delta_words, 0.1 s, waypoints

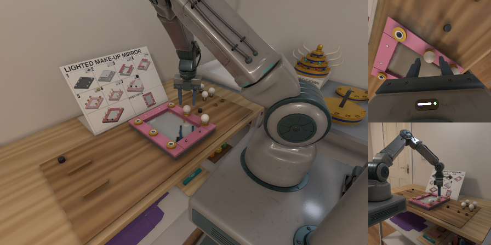R 13 431 744, -1 100 0, 100 1 -7, 48. Base. Camera 534, 0 59 81, 100 0 0

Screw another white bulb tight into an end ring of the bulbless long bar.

R right 45 up 17 away 84 tipaway 1 ccw 62 B500500500
